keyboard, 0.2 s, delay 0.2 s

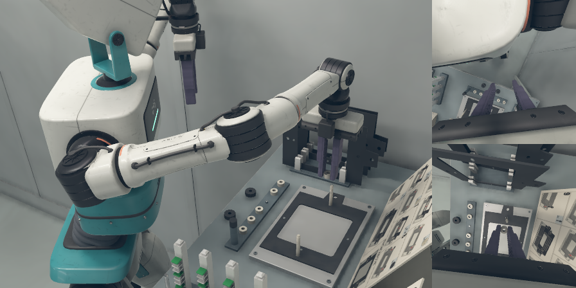R 224 718 978, -1 100 0, 85 1 -53, 19. L -98 559 1123, 0 100 0, 2 0 100, 48. Base. Camera 828, -3 53 84, 100 6 0

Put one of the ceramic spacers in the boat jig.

R> f3 x9
